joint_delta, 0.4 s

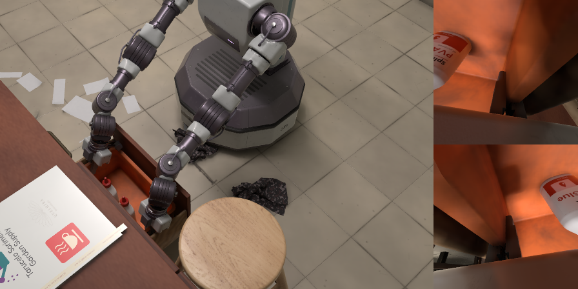R joints 61 -7 -39 22 -29 -52 59, 737 -33 155, 41 0 -91, 0 100 0, 4. L joints 55 0 22 32 25 -62 -41, 738 303 151, 36 0 -93, 0 100 0, 4. Torso joints 108. Camera 1093 950 1636, -43 -42 -80, -73 68 4

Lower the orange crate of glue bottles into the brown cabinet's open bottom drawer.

R509485510460520510478516 L507503498481492501502516
